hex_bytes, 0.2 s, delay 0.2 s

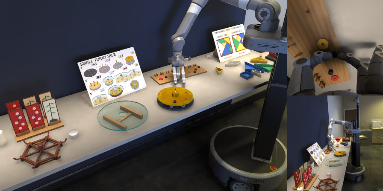R 213 953 1788, 0 100 -4, 6 -4 -100, 13, tips 0 -20 159, 30 122 159, 0 16 161, -30 125 156. Base. Camera 972, -2 53 85, 100 4 0

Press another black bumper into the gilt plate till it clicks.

80480D766800800800FFF80084E7CD8007AE83D8007A07BB8007C6828800800800
